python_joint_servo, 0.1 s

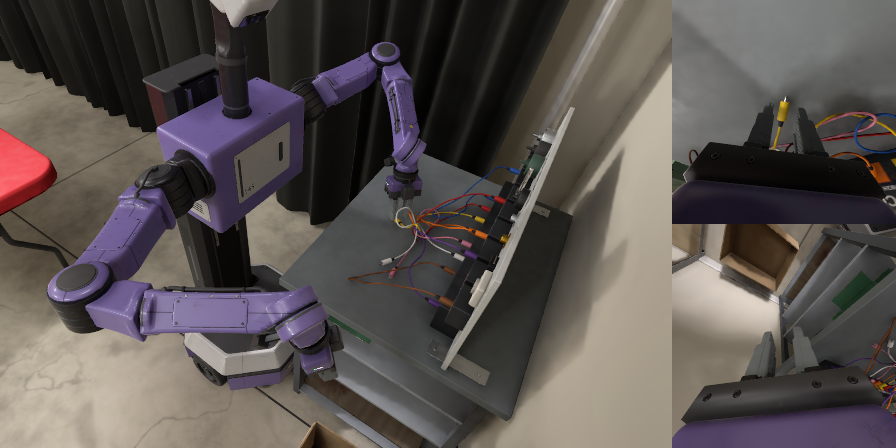R joints 105 67 82 101 -51 -94 16, 543 -297 931, 20 21 -96, -72 70 0, 27. L joints 137 69 35 129 -65 -73 29, 423 253 837, 14 -13 -98, 69 73 0, 30. Torso joints 649. Base. Camera 700 -607 1674, -34 61 -72, 82 56 8
right.servo_j([1.839, 1.165, 1.432, 1.756, -0.895, -1.634, 0.276])
right.gripper.move(0.027)
left.servo_j([2.390, 1.213, 0.616, 2.245, -1.138, -1.280, 0.498])
left.gripper.move(0.030)
torso.move(0.649)
base.move(0.000, 0.000, 0.000)

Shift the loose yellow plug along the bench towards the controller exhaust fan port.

left.servo_j([2.340, 1.190, 0.606, 2.234, -1.198, -1.213, 0.492])
